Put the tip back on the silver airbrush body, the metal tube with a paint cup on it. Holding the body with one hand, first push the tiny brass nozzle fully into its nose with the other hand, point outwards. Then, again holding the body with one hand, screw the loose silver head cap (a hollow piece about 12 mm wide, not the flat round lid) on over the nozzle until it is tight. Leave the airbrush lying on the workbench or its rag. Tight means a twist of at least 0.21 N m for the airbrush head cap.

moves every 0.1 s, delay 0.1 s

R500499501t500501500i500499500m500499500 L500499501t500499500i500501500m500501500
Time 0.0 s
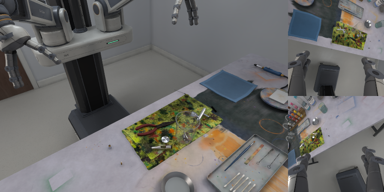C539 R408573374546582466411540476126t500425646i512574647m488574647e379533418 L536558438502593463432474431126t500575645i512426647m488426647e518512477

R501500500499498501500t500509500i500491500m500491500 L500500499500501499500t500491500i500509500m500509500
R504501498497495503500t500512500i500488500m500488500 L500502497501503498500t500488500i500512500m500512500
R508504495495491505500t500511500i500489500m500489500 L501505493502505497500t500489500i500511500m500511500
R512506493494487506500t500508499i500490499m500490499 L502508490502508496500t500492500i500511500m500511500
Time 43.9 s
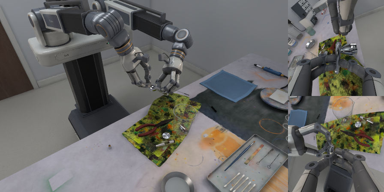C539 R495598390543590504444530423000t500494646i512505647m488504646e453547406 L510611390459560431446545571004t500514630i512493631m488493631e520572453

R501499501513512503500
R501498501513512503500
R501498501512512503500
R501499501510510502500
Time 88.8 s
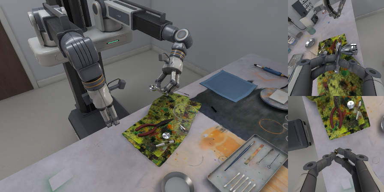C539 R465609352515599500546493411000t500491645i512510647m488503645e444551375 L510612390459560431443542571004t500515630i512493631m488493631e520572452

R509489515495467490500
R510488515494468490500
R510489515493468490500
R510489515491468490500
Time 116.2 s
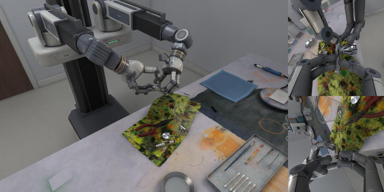C539 R502603391572567517434574489017t500482629i512516631m488516631e444562401 L510612390459560431443542571005t500515630i512493631m488493631e520572452

R498500500459463491500
R498501499460463491500
R498500499460463490500
R498500498460462490500
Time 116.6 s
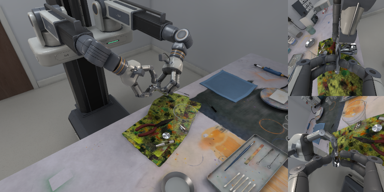C539 R502603390572567517468554422017t500482629i512516631m488516631e443563401 L510612390459560431443542571005t500515630i512493631m488493631e520572452

R499500498459462491500
R499499498459463491500
R500498499460463490500
R500498498460463490500
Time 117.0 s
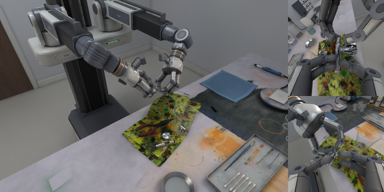C539 R502604389572567517522501402017t500482629i512516631m488516631e443563400 L510612390459560431443542571005t500515630i512493631m488493631e520572452

R500498498460463491500
R501498498459463491500
R501497499459462491500
R501497500460462491500
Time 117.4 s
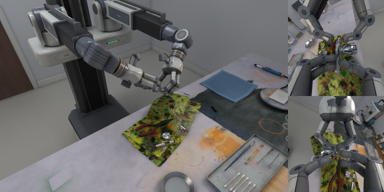C539 R502604388572567518562448442017t500482629i512516631m488516631e444563398 L510612390459560431443542571005t500515630i512493631m488493631e520572452

R501497500460463490500
R501497500460463490500
R501496501459463491500
R502496502459462491500
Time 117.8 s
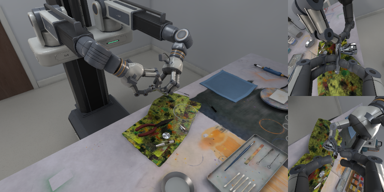C539 R503603387572567518565426516017t500482629i512516631m488516631e445563397 L510612390459560431443542571005t500515630i512493631m488493631e520572452

R501496502459462491500
R500497502460463490500
R500497503460463490500
R500497504460463491500
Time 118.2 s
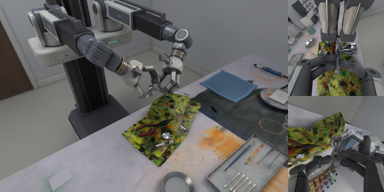C539 R503602388572567518528448581017t500482629i512516631m488516631e445562398 L510612390459560431443542571005t500515630i512493631m488493631e520572452

R500497504464467492500
R500498503471474493500
R500498502482483496500
R499498501492492498500
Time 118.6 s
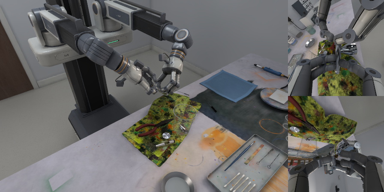C539 R504602389572568517484491598017t500482629i512516631m488516631e446561399 L510612390459560431443542571005t500515630i512493631m488493631e520572452

R499498501
R499499501
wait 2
Rt500505500i500496500m500495500
Rt500506500i500495500
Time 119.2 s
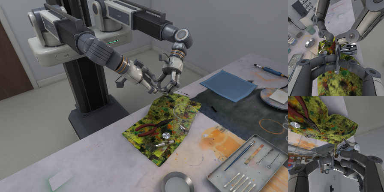C539 R504602389571568518480495598017t500482629i512516631m488516631e446561399 L510612390459560431443542571005t500515630i512493631m488493631e520572452

R499499501i500495500m500494500
Rt500504500i500495500m500494500
Rt500503500i500498500m500494500
Rt500503500i500500499m500494500
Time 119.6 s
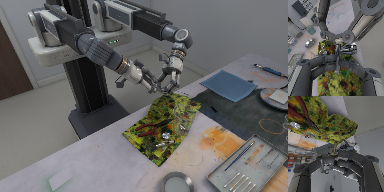C539 R504602389571568518480495598005t500489630i512511631m488509631e446561399 L510612390460560431443542571005t500515630i512493631m488493631e520572452

Rt500500499i500498499m500499499
Rt500502498i500496498m500499498
Rt500504496i500493497m500498497
Lm500517488
Rt500506496i500492497m500497498
Rt500504498i500494498m500499500
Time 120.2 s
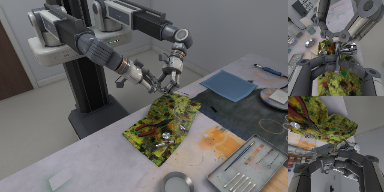C539 R504602389571568518480495598002t500489629i512512631m488504628e446561399 L510612390459560431443542571005t500515630i512493631m488493631e520572452

R499499500501501500500t500502498i500495498m500501501
R499499500506506502500
R499499499514513504500t500502498
R500499499523522506500
R499499498531529507500
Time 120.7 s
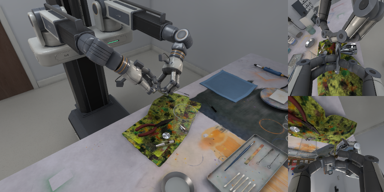C539 R504602389571568518486489598002t500489629i512512631m488505629e446561399 L510612390460560431443542571005t500515630i512493631m488493631e520573452

R499500499534532508500
R499500499535533508500t500503498i500495498
R498500499535533509500t500504498i500494498m500499500
R498500499535532509500i500494497
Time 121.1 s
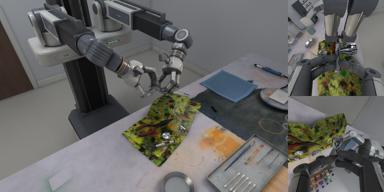C539 R503602388571568518533445576002t500489629i512511631m488505629e446562398 L510612390460561431443542571005t500515630i512493631m488493631e520572452

R498500500535532508500t500505497i500493497m500498499
R498500501535533508500t500506496i500493496
R498500501535533509500
R498500501535532509500i500492496m500499499
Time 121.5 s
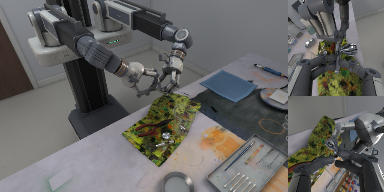C539 R503603387571568519565426518001t500489629i512511631m488504628e445562397 L510612390459560431443542571005t500515630i512493631m488493631e520572452

R498500502534532508500
R498500502534533508500t500505497
R498499503535533509500t500506497
R498499503535533509500
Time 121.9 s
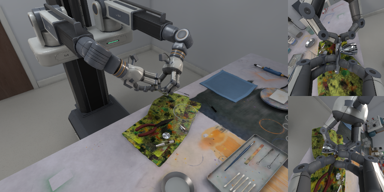C539 R502604388571567519567443452001t500489629i512511631m488503628e444563397 L511611390459560431443542571005t500515630i512493631m488493631e520572452

R499499503535532508500
R499499503535532508500i500493496m500500501
R499498503535533508500i500492496
R500498503535533509500m500499500
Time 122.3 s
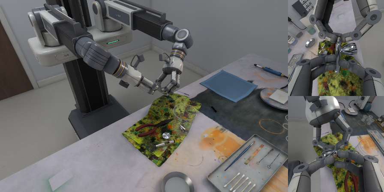C539 R502604389572567520538486408001t500489630i512511631m488503628e444564398 L511611390459560431443542571005t500514630i512493631m488493631e520572452

R500498503535533509500
R500497503535532508500
R501497503535532508500
R501497502535533509500
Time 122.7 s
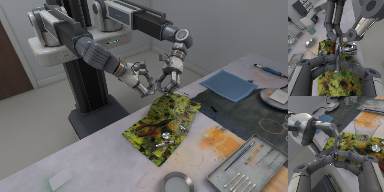C539 R501604389572567519497531405001t500489630i512511631m488502628e443564399 L511611390459560431443542571005t500514630i512493631m488493631e520572452

R501496502535533509500
R501496502534533508500
R502496501534532508500
R502496500535532509500
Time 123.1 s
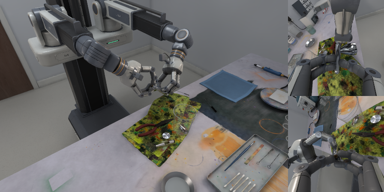C539 R502603390572567518449570450001t500489630i512511631m488502628e443563400 L511612390459560431442541570005t500514630i512493631m488493631e520572452

R502497500535533509500
R502497500535533509500
R501497499535533508500
R501497499534531508500
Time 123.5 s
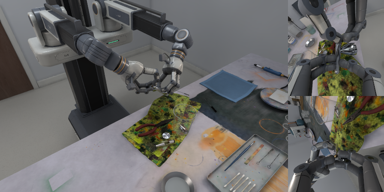C539 R503602391572567518431570516000t500489630i512512631m488502628e444562401 L511612390460561431443542571005t500514630i512493631m488493631e520572452

R501498499528526507500
R501498499520519505500
R500498500511511503500
R500499500
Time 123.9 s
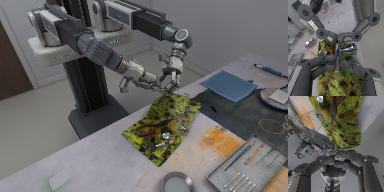C539 R503602390572567518439549562000t500489630i512512632m488502628e445562400 L510612390460561431443542571005t500514630i512493631m488493631e520572452

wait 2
Rt500504497i500493496
Rt500501499i500497499
Rt500499500i500501500m500501500
Rt500498500i500502500m500502500
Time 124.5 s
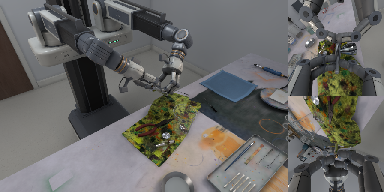C539 R503602390572568517442544569000t500489630i512512631m488502628e445561400 L510612390460561431443542571005t500514630i512493631m488493631e520572452

Rt500496500i500504500m500504500
Rt500495500i500505500m500505500
Rt500494500i500506500m500511502
R499498501t500496500i500502499m500510502
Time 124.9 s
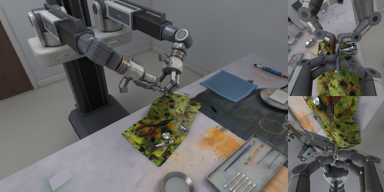C539 R503602390572568517442544569005t500487630i512514632m488504628e445562400 L510612390459560431443542571005t500515630i512493631m488493631e520572452

Rt500498500i500500499m500508502
hold
Rm500502501
Ri500499500
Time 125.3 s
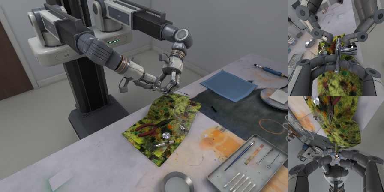C539 R503602390572568517442544569017t500482630i512517631m488515630e445562400 L510612390459560431443542571005t500515630i512493631m488493631e520572452

R499499501499499499500
R499499501492492498500m500501500
R499499502483484496500
R498499502473475493500
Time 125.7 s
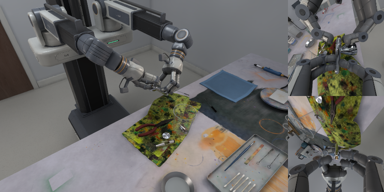C539 R503602390572567518440547564017t500482630i512517631m488516631e445562400 L510612390459560431443542571005t500515630i512493631m488493631e520572452

R497500502465467491500
R497500501461464490500
R498500501460463490500
R497501501459463490500
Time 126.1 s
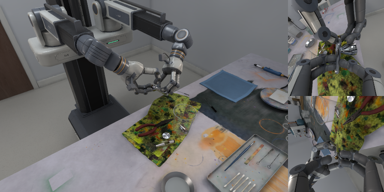C539 R503603390572567518433574498017t500482630i512517631m488516631e444562400 L510612390459560431443542571005t500515630i512493631m488493631e520572452

R497501500459462490500
R498500500460462490500
R498500499460463490500
R498500499460463490500
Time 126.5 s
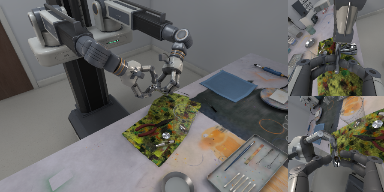C539 R502603390572567519465559428017t500482630i512517631m488516631e444563399 L510612390459560431443542571005t500515630i512493631m488493631e520572452

R499500498460463490500
R500499498460462490500
R499499498460462490500
R500498498460463490500
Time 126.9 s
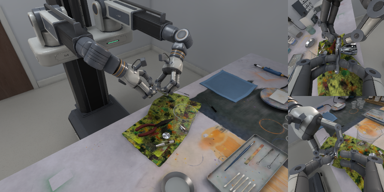C539 R502604389572567520519509402017t500482630i512517631m488516631e444564398 L510612390459560431443542571005t500515630i512493631m488493631e520572452

R500498498460463490500
R501498499460462490500
R501497499460462490500
R501497499460463490500
